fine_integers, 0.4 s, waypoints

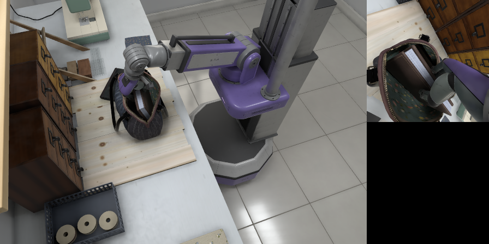R 521 80 177, -43 -30 -85, 89 0 -45, 28, tips 17 28 122, 23 71 123, 4 70 124, -12 68 119, -28 65 108. Camera 575 785 1016, -17 -52 -84, -95 32 0
52146,8023,17683,-19847,-21354,8122,2788,1720,2760,12152,2272,7119,12322,391,6978,12386,-1206,6773,11936,-2781,6465,10767

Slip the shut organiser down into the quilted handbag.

51704,7964,15683,-19617,-21201,8359,1291,2173,7261,9549,2054,4291,11484,445,5188,11730,-1151,6022,11747,-2800,6356,10763
